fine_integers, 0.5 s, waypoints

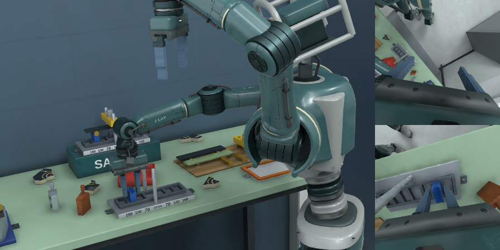R 559 52 959, 0 0 -100, 70 71 0, 32. L 276 311 1421, 0 0 -100, 0 100 0, 110. Base. Camera -195 1411 1688, 36 -88 -32, -93 -36 -6
55869,5184,95887,11866,29032,-38,3171,27623,31149,142092,-1,31416,0,11000,0,0,0

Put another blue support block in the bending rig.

55169,4197,101511,12492,28747,-29,3171,27615,31150,142097,0,31415,-1,11000,-28,1,-1
